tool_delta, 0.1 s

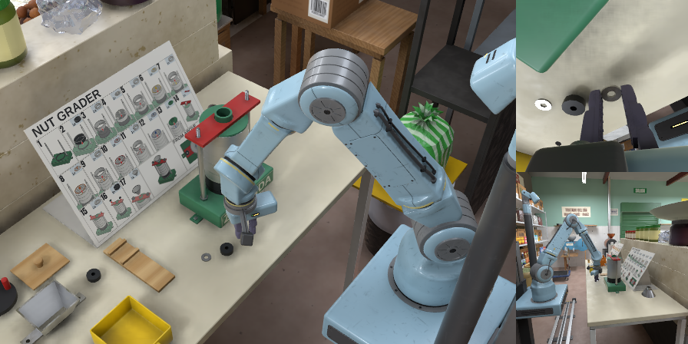R -38 1061 891, 0 100 0, 93 0 37, 20. Base. Camera 1091, 0 70 71, 100 0 0

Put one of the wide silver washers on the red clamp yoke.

R506497459500500500480 B500500500
